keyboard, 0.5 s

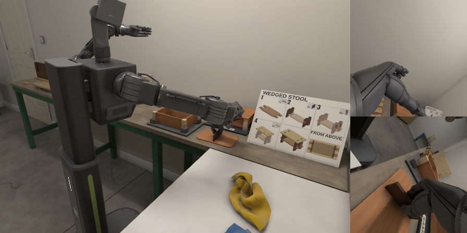R 242 583 1151, 17 95 27, -86 1 51, 10, tips 13 27 105, 19 51 106, 4 50 106, -8 34 55, -18 33 50. L -171 54 1406, 89 9 -44, -44 -1 -90, 81, tips 13 10 103, 18 -89 104, 3 -89 105, -11 -90 102, -24 -88 86. Base. Camera 617, 0 39 92, 100 0 0

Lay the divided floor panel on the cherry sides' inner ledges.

R> x10 thumb 0 4 -1 index -1 -6 -1 middle 0 -4 -2
